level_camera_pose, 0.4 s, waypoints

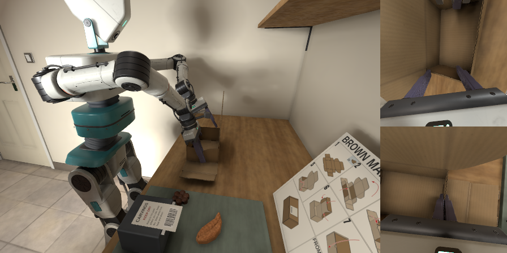R 52 475 693, 33 94 -6, -19 0 -98, 3. L 90 418 892, 50 86 -6, -86 50 -3, 83. Base. Camera 493, -1 41 91, 100 1 0
R513619423533594494481500402003 L523604473550586494414550497083 B500500500

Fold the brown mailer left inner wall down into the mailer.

R513622420532595493481500402000 L524611476551586499414551499086
